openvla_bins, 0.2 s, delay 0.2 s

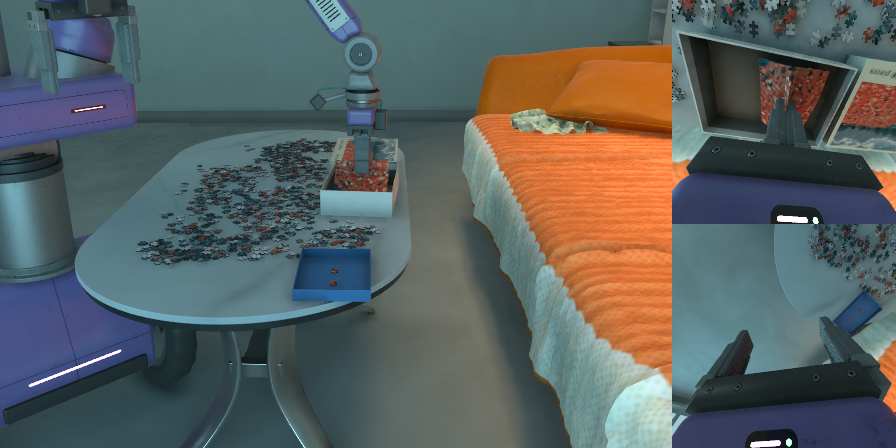R -305 -182 884, 1 94 35, 74 -25 63, 94. L 53 -114 1406, 1 93 36, 14 -35 92, 3. Camera 453, -1 -94 -35

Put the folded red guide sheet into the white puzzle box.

128 128 128 128 128 128 255 128 135 131 128 128 128 4
